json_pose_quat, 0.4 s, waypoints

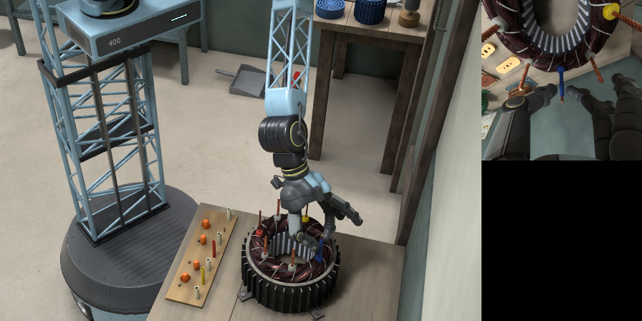R 861 59 1016, 45 7 -89, -4 100 6, 15, tips 0 -20 175, 30 99 175, 0 18 177, -30 99 175. Base. Camera 1484 -677 2140, -57 46 -68, 62 78 1
{"arm": {"position": [0.861, 0.059, 1.016], "rotation": [0.233, -0.010, 0.972, 0.034], "gripper": 0.015, "thumb": [0.000, -0.020, 0.175], "index": [0.030, 0.099, 0.175], "middle": [0.000, 0.018, 0.177], "ring": [-0.030, 0.099, 0.175]}, "base": [0.000, 0.000, 0.000]}

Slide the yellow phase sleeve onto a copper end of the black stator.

{"arm": {"position": [0.858, 0.056, 1.050], "rotation": [0.233, -0.014, 0.972, 0.035], "gripper": 0.018, "thumb": [0.000, -0.022, 0.175], "index": [0.030, 0.123, 0.158], "middle": [0.000, 0.019, 0.177], "ring": [-0.030, 0.123, 0.158]}}
